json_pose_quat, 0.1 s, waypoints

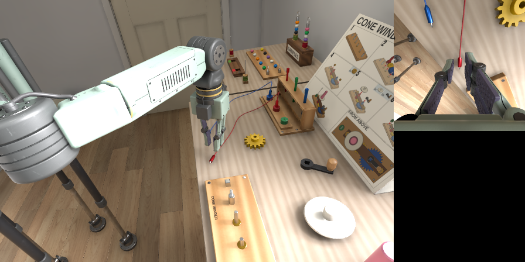R 651 310 838, 0 -6 -100, 100 8 0, 20. Camera 927 -107 1286, -48 61 -63, 84 52 -13
{"arm": {"position": [0.651, 0.310, 0.838], "rotation": [0.021, 0.676, 0.736, -0.022], "gripper": 0.020}}

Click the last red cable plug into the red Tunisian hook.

{"arm": {"position": [0.651, 0.309, 0.829], "rotation": [0.023, 0.679, 0.733, -0.020]}}
